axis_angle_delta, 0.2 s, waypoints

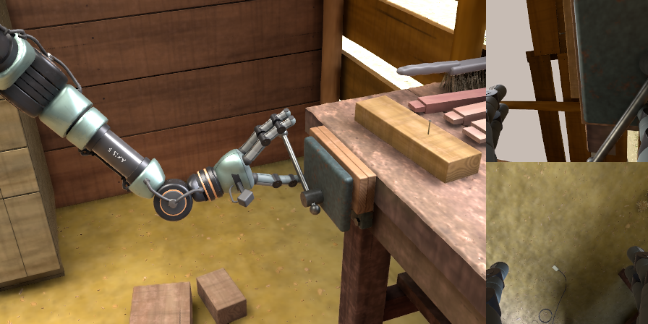R 657 -235 844, 0 0 -100, 0 100 0, 126, tips 0 -75 146, 12 74 147, -12 74 147. L 351 700 750, 64 72 27, 4 32 -95, 126, tips 0 84 141, 12 -74 147, -12 -74 147. Camera 788 -84 1257, -49 70 -51, 83 55 -4

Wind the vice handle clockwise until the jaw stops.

right position: 0.0 -0.1 0.0; rotation: 0.86 -0.50 -0.09 0.2
left position: 0.4 -0.3 0.9; rotation: 0.58 -0.73 -0.36 1.0; gripper: 12.6; thumb: 0.0 -1.8 0.8
